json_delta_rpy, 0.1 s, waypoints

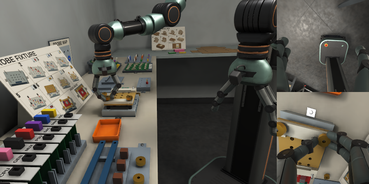R 622 -265 81, 0 0 -100, 91 -42 0, 15, tips 0 -16 145, 12 15 146, -12 17 146. L 484 182 114, 0 0 -100, 0 -100 0, 126, tips 0 75 145, 12 -74 147, -12 -74 147. Base. Camera 941 367 348, -56 -75 -35, -79 61 -5

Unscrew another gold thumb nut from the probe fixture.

{"right": {"position": {"x": 0.4, "y": -1.4, "z": 0.8}, "rotation": {"roll": 0.0, "pitch": 0.0, "yaw": 53.0}, "grip": 0.01, "thumb": {"thumb_x": 0.0, "thumb_y": 21.1, "thumb_z": -10.1}, "index": {"index_x": 0.0, "index_y": -15.0, "index_z": -5.9}, "middle": {"middle_x": 0.0, "middle_y": -15.8, "middle_z": -6.8}}, "left": {"position": {"x": -0.7, "y": 0.0, "z": 0.4}, "rotation": {"roll": 0.0, "pitch": -0.1, "yaw": 0.0}}, "base": {"forward": 0.3, "left": 0.0, "turn_left": 0.0}}
